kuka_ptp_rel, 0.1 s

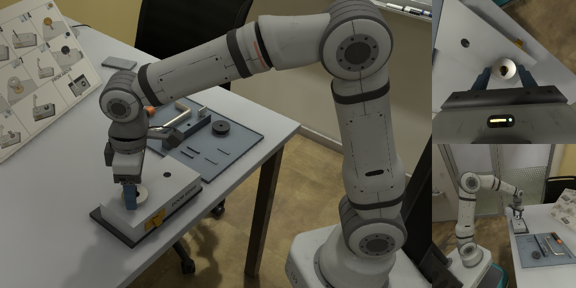R joints 24 14 103 0 62 -7, 498 -195 79, 0 0 -100, 30 95 0, 63. Torso joints 242. Base. Camera 567 418 691, -28 -73 -62, -95 32 5

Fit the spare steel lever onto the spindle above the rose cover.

PTP_REL {A1 0.86, A2 -0.67, A3 -1.11, A4 0.00, A5 1.75, A6 -0.36}
